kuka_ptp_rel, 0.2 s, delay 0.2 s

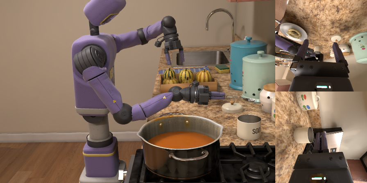R joints 27 7 -20 90 -26 -31 129, 538 -105 142, 100 2 -8, 8 -1 100, 2. L joints 91 56 -67 109 96 -96 4, 362 159 227, 16 -20 -97, 77 63 0, 68. Torso joints 446. Camera 378 -1395 591, -12 94 -31, 99 11 -7

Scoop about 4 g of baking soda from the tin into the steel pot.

R: PTP_REL {A1 0.40, A2 2.46, A3 0.32, A4 6.21, A5 1.17, A6 -6.02, A7 -0.46}
R: GRIP(0.1)
L: PTP_REL {A1 0.10, A2 -0.04, A3 0.04, A4 -0.09, A5 0.07, A6 -0.10, A7 -0.02}
